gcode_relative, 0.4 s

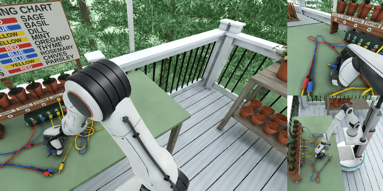R 538 355 -2, -17 41 -90, 93 37 0, 10, tips 25 44 155, 25 89 157, 9 62 105, -14 57 94, -30 55 84. Base. Head -33 44. Camera 11 113 721, 61 -39 -69, -54 -84 0

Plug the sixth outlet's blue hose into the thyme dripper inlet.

G91 G1 X0.0 Y0.3 Z-0.4 A0.0 B0.0 C0.0 S4.3
M100 (thumb) 0.0 4.7 -0.2
M100 (index) 1.1 -5.5 0.3
